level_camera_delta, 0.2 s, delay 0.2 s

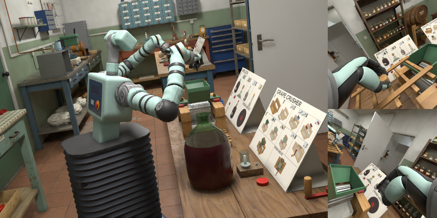R 121 288 1622, 8 86 51, 78 -38 51, 0, tips 18 37 68, 14 40 105, 5 37 62. L 44 310 2049, 13 92 -37, -99 14 0, 14, tips 13 -24 104, 20 -50 105, 5 -53 105. Base. Camera 1409, -4 27 96, 99 15 0

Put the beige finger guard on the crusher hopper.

R500500499500500500500t500500500i500500500m500500500 L522474411501499501486t500490497i499503499m500507497 B500500500
